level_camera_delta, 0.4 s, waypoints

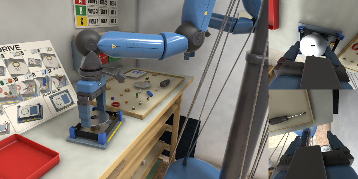R 331 207 1104, 0 100 0, 54 0 84, 94. L -123 291 526, 0 100 0, 29 0 96, 91. Base. Camera 360, 1 36 93, 100 -2 0

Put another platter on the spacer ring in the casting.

R500500499 L500510500500500500487 B500500500
